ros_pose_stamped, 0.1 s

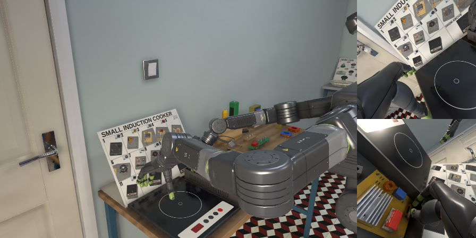R 559 184 40, 25 1 -97, 1 100 1, 0, tips 13 36 124, 16 58 125, 6 43 74, -10 40 66, -22 39 60. L 454 471 134, 0 0 -100, -100 -1 0, 96, tips 15 12 123, 21 -106 124, 4 -106 125, -13 -107 122, -28 -104 102. Base. Camera -135 940 627, 69 -65 -32, -69 -72 -2
right_pose: {position: {x: 0.5589, y: 0.1841, z: 0.0398}, orientation: {x: 0.006, y: 0.992, z: 0.004, w: 0.126}}
right_gripper: {position: 0.0000}
right_thumb: {thumb_x: 0.0133, thumb_y: 0.0362, thumb_z: 0.1241}
right_index: {index_x: 0.0162, index_y: 0.0576, index_z: 0.1254}
right_middle: {middle_x: 0.0065, middle_y: 0.0434, middle_z: 0.0742}
right_ring: {ring_x: -0.0100, ring_y: 0.0404, ring_z: 0.0660}
right_little: {little_x: -0.0215, little_y: 0.0394, little_z: 0.0595}
left_pose: {position: {x: 0.4536, y: 0.4706, z: 0.1335}, orientation: {x: -0.710, y: 0.704, z: -0.002, w: 0.001}}
left_gripper: {position: 0.0960}
left_thumb: {thumb_x: 0.0151, thumb_y: 0.0120, thumb_z: 0.1231}
left_index: {index_x: 0.0211, index_y: -0.1057, index_z: 0.1242}
left_middle: {middle_x: 0.0040, middle_y: -0.1062, middle_z: 0.1253}
left_ring: {ring_x: -0.0125, ring_y: -0.1069, ring_z: 0.1215}
left_little: {little_x: -0.0281, little_y: -0.1044, little_z: 0.1022}
base: {forward: 0.0000, left: 0.0000, turn_left: 0.000}

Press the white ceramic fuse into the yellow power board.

right_pose: {position: {x: 0.5590, y: 0.1791, z: 0.0394}, orientation: {x: 0.006, y: 0.992, z: 0.004, w: 0.126}}
right_gripper: {position: 0.0005}
right_thumb: {thumb_x: 0.0163, thumb_y: 0.0362, thumb_z: 0.1251}
right_index: {index_x: 0.0161, index_y: 0.0580, index_z: 0.1255}
right_middle: {middle_x: 0.0064, middle_y: 0.0434, middle_z: 0.0739}
right_ring: {ring_x: -0.0100, ring_y: 0.0405, ring_z: 0.0658}
right_little: {little_x: -0.0215, little_y: 0.0396, little_z: 0.0598}
left_pose: {position: {x: 0.4534, y: 0.4707, z: 0.1335}, orientation: {x: -0.710, y: 0.704, z: -0.002, w: 0.002}}
